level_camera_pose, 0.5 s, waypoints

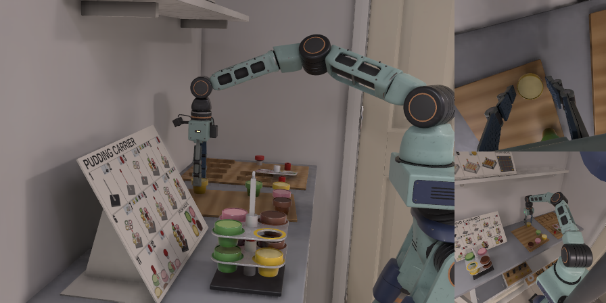R -73 414 1603, 0 100 1, 15 -1 99, 67. Base. Camera 474, 1 20 98, 100 -3 0
R482603651500600501515499599067 B500500500

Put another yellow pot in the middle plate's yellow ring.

R482603651500600501515499599046
